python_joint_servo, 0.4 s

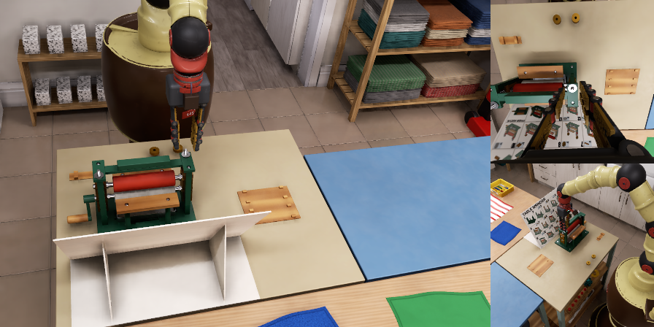R joints 26 11 28 89 0 52 -4, 546 -251 226, 0 0 -100, 38 92 0, 32. Torso joints 288. Base. Camera 1307 -782 1017, -53 51 -68, 62 78 11
arm.servo_j([0.456, 0.197, 0.483, 1.549, 0.002, 0.913, -0.062])
arm.gripper.move(0.032)
torso.move(0.288)
base.move(0.000, 0.000, 0.000)

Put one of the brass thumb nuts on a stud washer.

arm.servo_j([0.450, 0.052, 0.544, 1.726, 0.001, 0.820, -0.338])
arm.gripper.move(0.046)
